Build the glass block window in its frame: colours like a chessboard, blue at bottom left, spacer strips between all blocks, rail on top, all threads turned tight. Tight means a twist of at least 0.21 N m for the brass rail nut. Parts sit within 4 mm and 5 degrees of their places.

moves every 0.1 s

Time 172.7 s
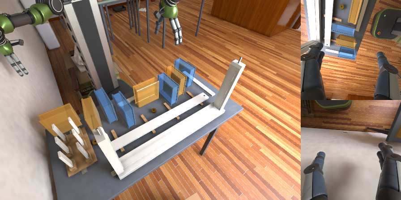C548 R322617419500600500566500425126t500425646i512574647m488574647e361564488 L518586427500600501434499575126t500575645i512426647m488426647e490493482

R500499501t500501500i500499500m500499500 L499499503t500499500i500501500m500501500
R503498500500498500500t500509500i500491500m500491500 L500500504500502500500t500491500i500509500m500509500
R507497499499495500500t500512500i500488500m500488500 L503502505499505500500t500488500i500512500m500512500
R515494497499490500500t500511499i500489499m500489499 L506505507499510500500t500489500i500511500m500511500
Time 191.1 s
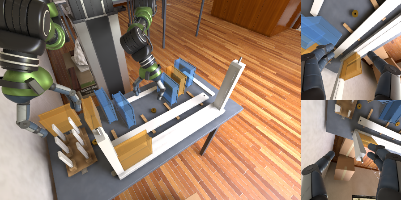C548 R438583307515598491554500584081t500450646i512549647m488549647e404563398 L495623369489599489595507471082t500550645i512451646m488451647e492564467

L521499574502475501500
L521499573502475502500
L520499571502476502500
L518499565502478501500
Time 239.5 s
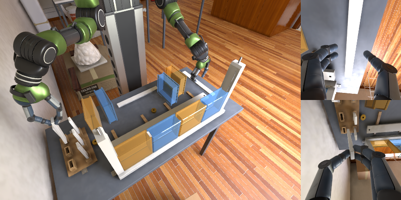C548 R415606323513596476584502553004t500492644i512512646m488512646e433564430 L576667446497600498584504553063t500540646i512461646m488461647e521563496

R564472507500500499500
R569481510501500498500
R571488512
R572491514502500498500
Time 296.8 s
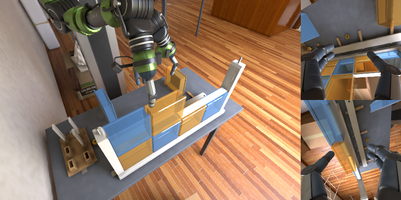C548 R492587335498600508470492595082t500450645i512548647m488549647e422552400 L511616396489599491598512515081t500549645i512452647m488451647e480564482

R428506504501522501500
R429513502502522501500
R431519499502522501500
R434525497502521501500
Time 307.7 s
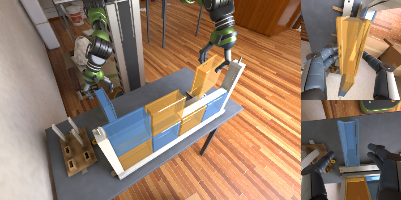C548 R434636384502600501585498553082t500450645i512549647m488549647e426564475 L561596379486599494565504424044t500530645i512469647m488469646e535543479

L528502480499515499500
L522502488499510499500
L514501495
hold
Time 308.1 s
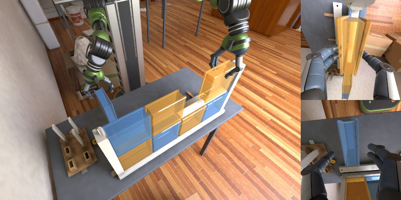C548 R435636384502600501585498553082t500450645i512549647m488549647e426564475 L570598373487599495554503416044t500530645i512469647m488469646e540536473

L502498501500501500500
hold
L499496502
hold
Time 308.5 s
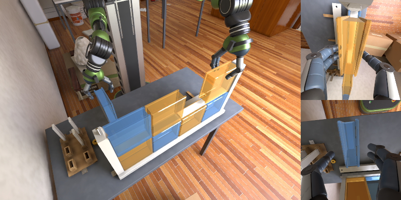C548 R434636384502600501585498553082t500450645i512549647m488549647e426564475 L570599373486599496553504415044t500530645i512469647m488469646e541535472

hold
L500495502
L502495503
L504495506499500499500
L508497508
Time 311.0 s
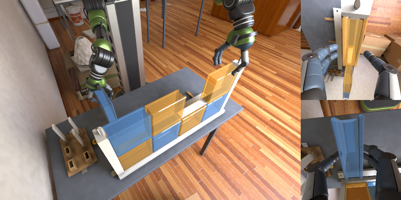C548 R434647383503600501585497553044t500470644i512531646m488531646e427564472 L574595376487599495553502415064t500541645i512460647m488460646e542537475

Ri500477494m500477494
Ri500478494m500478494
Rt500527491m500479494
hold
R501496502t500526492i500479495m500480495 L499495504t500508500i500492500m500492500
R502488502500498500500i500480495 L495488508499500499500t500509500i500491500m500491500
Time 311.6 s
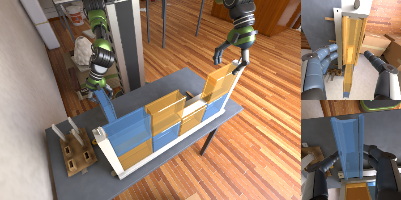C548 R434647383503600501585497553044t500470644i512531646m488531646e427564472 L574594376487599495553502415068t500543645i512458647m488459647e542537475

R509479501500494500500t500525492 L488483518499500498500
R519470498499488500500 L477483531499500497500
R531464494499482500500t500524492 L468490544499500496500
R541461493499478500500 L462501553500500497500
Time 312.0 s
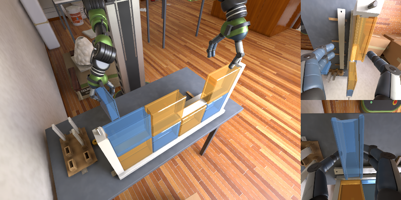C548 R439641383502600502578497562044t500470644i512531646m488531646e427564474 L567589383490599494553500415081t500550645i512452647m488452646e537545484

R549463493500475500500t500523493i500480495m500481495 L460515555501500497500
R553466492500475499500t500522493i500481495 L461528552502500498500
R556470491500475499500 L463539548502500498500
R557472491500475499500 L465546545503500498500
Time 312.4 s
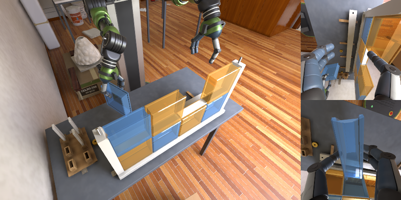C548 R455631381502600502558497581044t500470644i512531646m488531646e429564472 L554597399494600495553499415081t500550645i512451647m488452646e528556500

R557472492500475500500 L467549543
R557472492500475500500 L467551542503500498500
R557472492500475500500 L468551542
R557472492500475499500 L468552541502500498500
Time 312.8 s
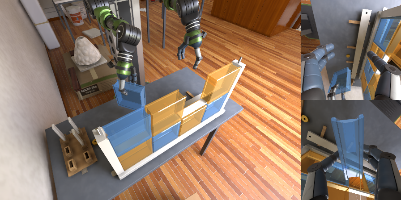C548 R474623378501600503533497594044t500470644i512531646m488531646e433563466 L543613412496600498553501415081t500550645i512451647m488452646e523561514

R557472492499474499500 L468552541502501499500
R558471492499474499500 L468552540503501499500
R558471492499475499500 L470549539
R558471492500475500500 L473544535502500499500
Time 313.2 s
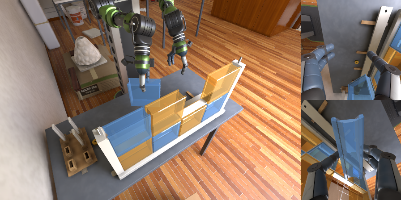C548 R493615375500600503505497600044t500470644i512531646m488531646e440561460 L532630424497600501553502415081t500550645i512451647m488452646e520563525

R557472493500475500500 L478535529
R558471493500475499500 L484524522501500499500
R557471492500475499500 L490515515
R557471492500475499500 L494509508
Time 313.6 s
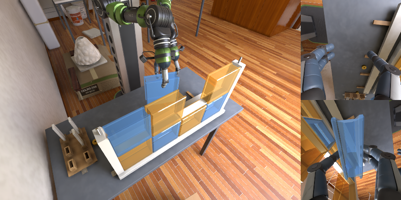C548 R512607373499600503476497597044t500470644i512531646m488531646e449557453 L526640432499600502553503415081t500550645i512451647m488452646e519564530

R554473492499477499500
R548475493499479499500
R539480495500483500500
R529484497500487500500
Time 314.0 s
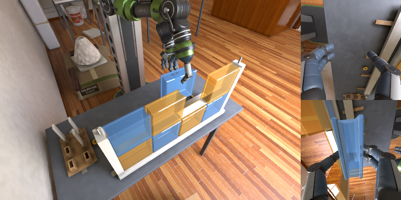C548 R528601371499600502453497588044t500470644i512531646m488531646e459552446 L525641433499600503553503415081t500550645i512451647m488452646e519564530

R518489498500492500500
R509491500
R503492501500498499500
hold
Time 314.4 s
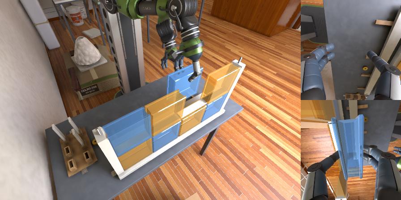C548 R533599370498600503447497585044t500470644i512531646m488531646e462549444 L525641433498600503553503415081t500550645i512451647m488452646e519564530

hold
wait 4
R499495502
hold
hold
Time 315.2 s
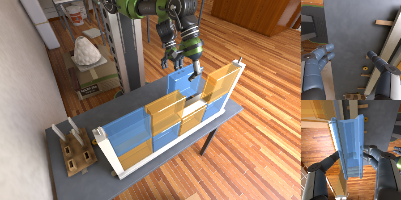C548 R533599370499600503447497585044t500470644i512531646m488531646e462550444 L525641433498600503553503415081t500550645i512451647m488452646e519564530

R499495501
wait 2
R502497496499500501500
R506498491
R511499484
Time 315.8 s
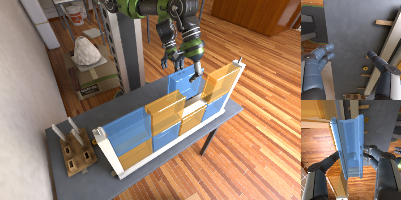C548 R534599368498600502447497585044t500470644i512531646m488531646e463549443 L525641433499600503553503415081t500550645i512451647m488452646e519564530

R514499478
R516498474
R516498473
R514498475
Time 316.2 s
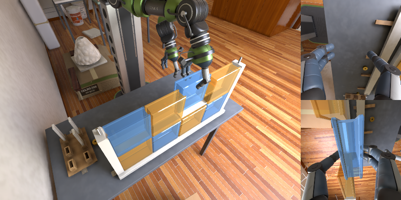C548 R540600360498600502447497585044t500470644i512531646m488531646e469542436 L525641433498600503553503415081t500550645i512451647m488452646e519564530

R511499480
R507501488t500521494
R503503495
R500504500
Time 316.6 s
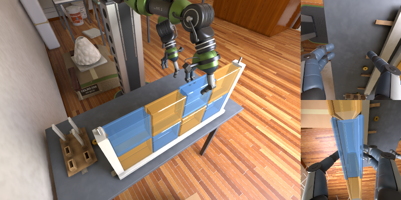C548 R542602355498600502447497585044t500470645i512531646m488531646e473536431 L525641433498600503553503415081t500550645i512451647m488452646e519564531

R499504502
hold
hold
hold
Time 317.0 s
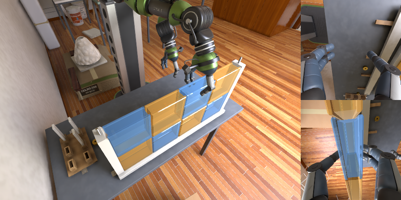C548 R542604356498600502447497585044t500470645i512531646m488531646e473536431 L525641433499600503553503415081t500550645i512451647m488452646e519564531

hold
R499502502t500511498i500491498m500491498
Rt500500501i500499500m500499500
R499501502t500499500i500501500m500501500
R499498502t500498500i500503500m500503500
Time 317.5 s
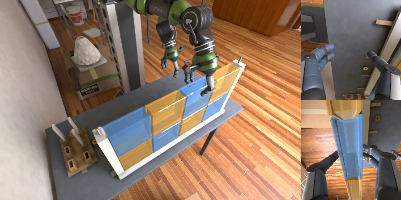C548 R542604356498600502447498585048t500467645i512532647m488532647e473535431 L525641433499600503553503415081t500550645i512451647m488452646e519564530

R499489501t500497499i500504500m500504500
R498478501t500493500i500507500m500508500
R490468500499504500500t500493500i500506500
R480464501499508499500
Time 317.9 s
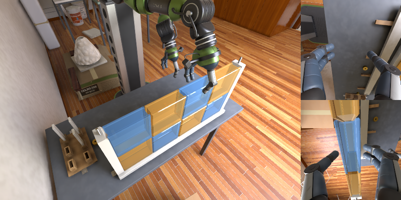C548 R541597355498600501449498586061t500460645i512538647m488539647e472537431 L525641433498600503553503415081t500550645i512451647m488452646e519564530

R462467501498514499500
R446474500498517499500
R433484499498520499500i500501500
R427492498499521498500
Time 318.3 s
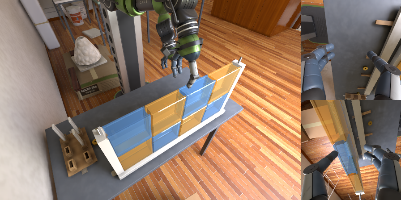C548 R524589354500600499466501594064t500459645i512539647m488540647e463545436 L525641433498600503553503415081t500550645i512451647m488452646e519564530

R425499499499521498500
R424504499499521498500
R425510498499520499500
R426516497500520499500
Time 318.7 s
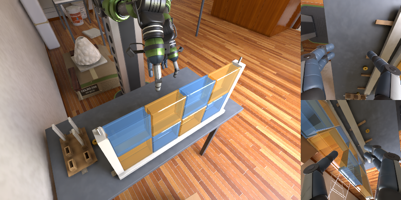C548 R500591353503600498489502599064t500459645i512540647m488540647e451553441 L525641433498600503553503415081t500550645i512451647m488452646e519564530

R427520496500520499500
R428523495500520498500
R428524495500520498500
R428524495500519499500
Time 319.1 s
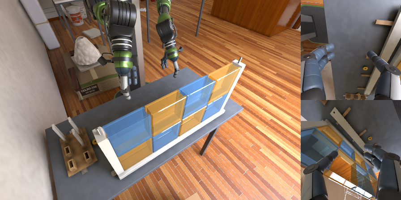C548 R476599350505600498511502599064t500459645i512540647m488540647e441557446 L525641433498600503553503415081t500550645i512451647m488452646e519564530

R428524495500519499500
R429524495500519499500
R429524495500520498500
R429525496500520498500
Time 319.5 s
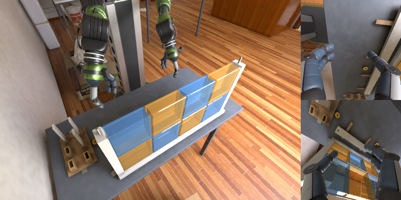C548 R453607347506600497533501595064t500459645i512540647m488540647e434559449 L525641433499600503553503415081t500550645i512451647m488452646e519564530

R429524496499520498500
R429524496499520498500
R429524496499520498500
R428525496499520498500
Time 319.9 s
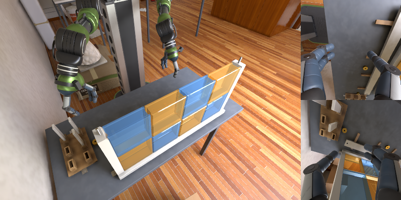C548 R430615344508600495553500585064t500459645i512540647m488540647e429559449 L525641433499600503553503415081t500550645i512451647m488452646e519564530

R429525496499520499500
R429525496499520499500
R430525496499520498500
R431526497499520498500
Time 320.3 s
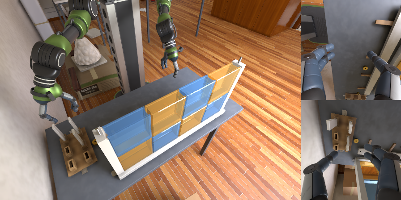C548 R407624342510599492571499571064t500459645i512540647m488540647e423558445 L525641433499600503553503415081t500550645i512451647m488452646e519564530

R438526498499518498500
R448526499499517498500
R462522499499513499500
R476517500499510499500
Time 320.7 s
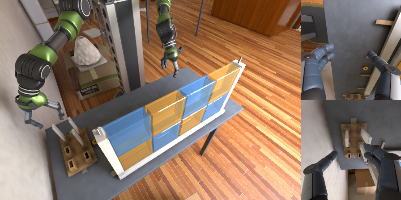C548 R390633340511599490582497557064t500459645i512540647m488540647e417554438 L525641433499600503553503415081t500550645i512451647m488452646e519564530

R487511501
R494506501500503500500
hold
hold
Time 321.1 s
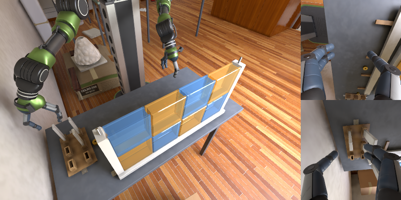C548 R388635340510599490584497554064t500459645i512540647m488540647e416553436 L525641433499600503553503415081t500550645i512451647m488452646e519564530

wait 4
R502499501
hold
hold
hold
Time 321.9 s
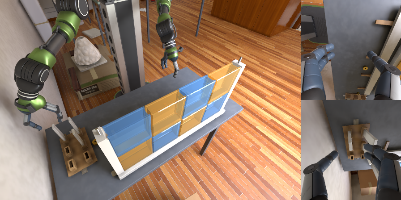C548 R388635340510599490584497554064t500459645i512540647m488540647e416553436 L525641433499600503553503415081t500550645i512451647m488452646e519564530

R501507502t500504500i500496500m500496500
R501515502t500505500i500495500m500495500
R501521502t500505500i500495500m500495500
R501520502t500505500i500495500m500495500
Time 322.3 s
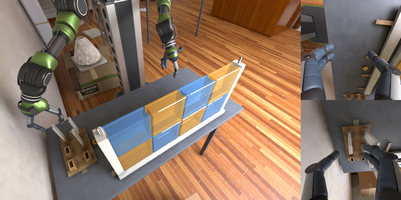C548 R388640340510599490584497554054t500464645i512535647m488536647e415552434 L525641433499600503553503415081t500550645i512451647m488452646e519564530

R500515502t500505500i500495500m500495500
Rt500505500i500495500m500495500
R500503501t500505500i500495500m500495500
Rt500504500i500495500m500495500
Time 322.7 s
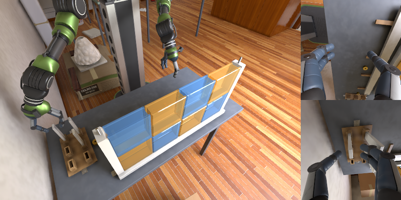C548 R388644340510599490584497554043t500470645i512529647m488530647e415551432 L525641433499600503553503415081t500550645i512451647m488452646e519564530

Rt500505500i500495500m500495500
Rt500504500i500495500m500495500
Rt500504500i500495500m500495500
Rt500504500i500495500m500495500
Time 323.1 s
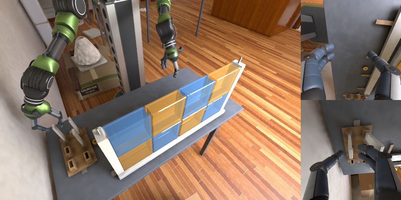C548 R388644340510599490584497554032t500475645i512524647m488524647e415551432 L525641433499600503553503415081t500550645i512451647m488452646e519564530

Rt500504500i500495500m500495500
Rt500504500i500495500m500495500
Rt500504500i500495500m500495500
Rt500504500i500495500m500495500
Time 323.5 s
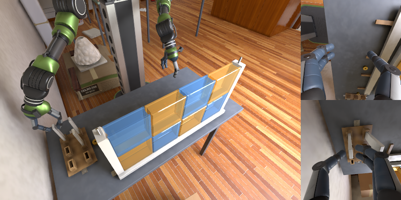C548 R388644340510599490584497554021t500480645i512518647m488518647e415551432 L525641433499600503553503415081t500550645i512451647m488452646e519564530

Rt500504500i500495500m500495500
Rt500504500i500495500m500495500
Rt500504500i500495500m500495500
Rt500504500i500495500m500495500
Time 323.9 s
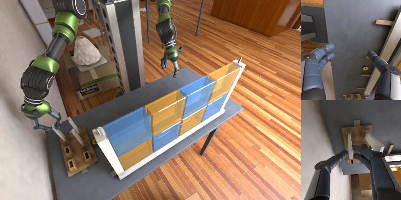C548 R388644340510599490584497554011t500485645i512512647m488512647e415551432 L525641433499600503553503415081t500550645i512451647m488452646e519564530

Rt500504500i500495500m500495500
Rt500504500i500495500m500495500
Rt500502499i500498499m500498499
R500496502t500513494i500490495m500490495
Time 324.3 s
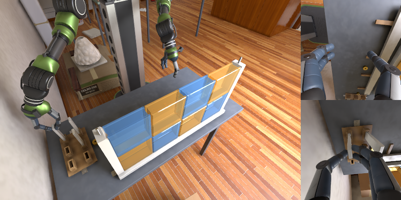C548 R388644340510599490584497554007t500486646i512510647m488510647e415551432 L525641433499600503553503415081t500550645i512451647m488452646e519564530

R500487502t500523488i500482491m500482491
R501475501t500527484i500478488m500479488
R503461499t500526485m500479489
R508450498
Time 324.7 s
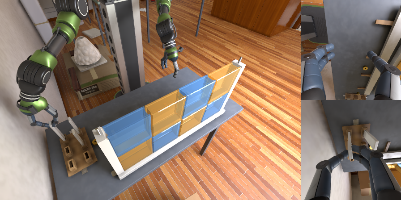C548 R389636340510599490584497554004t500488644i512509646m488509646e416553435 L525641433499600503553503415081t500550645i512451647m488452646e519564530

R517441493499501501500
R527438490
R535437487499501502500
R541439486
